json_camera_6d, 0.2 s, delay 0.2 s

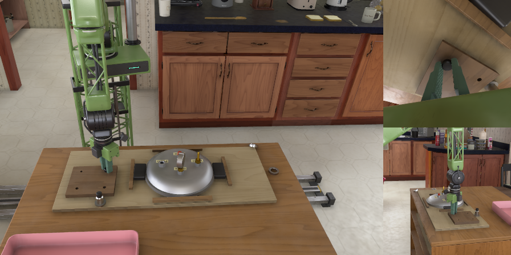R -323 165 1272, -4 83 55, 77 38 -51, 20. Base. Camera 889, 4 -83 -55
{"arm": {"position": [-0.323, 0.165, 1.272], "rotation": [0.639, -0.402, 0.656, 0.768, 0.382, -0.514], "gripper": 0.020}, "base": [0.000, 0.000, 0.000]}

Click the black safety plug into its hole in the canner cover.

{"arm": {"position": [-0.321, 0.159, 1.267], "rotation": [0.639, -0.403, 0.656, 0.768, 0.382, -0.513], "gripper": 0.000}, "base": [0.000, 0.000, 0.000]}
